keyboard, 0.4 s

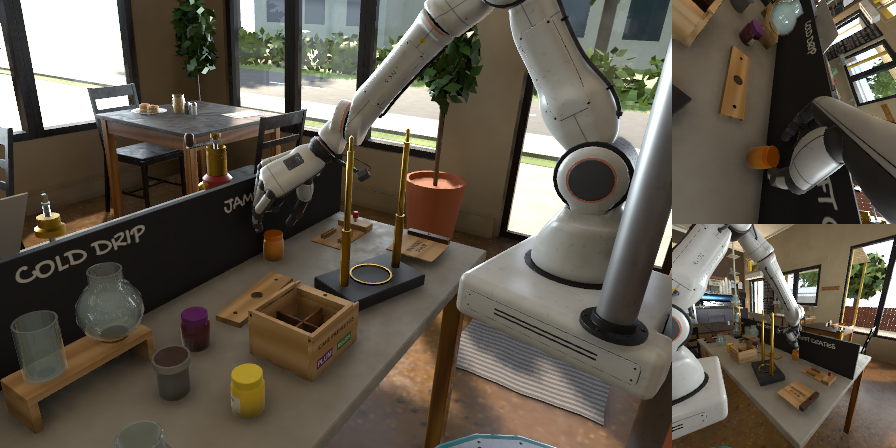R -124 446 1078, -25 91 32, -83 -3 -55, 38, tips 21 25 177, 21 107 178, 9 62 106, -14 57 93, -30 56 84. Base. Camera 1322, 1 38 92, 100 -4 0

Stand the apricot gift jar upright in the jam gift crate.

> a1 f25 s1 x19 thumb 1 16 -2 index 2 -14 -2 middle 0 0 -5 ring 0 0 -3 little 0 0 -3
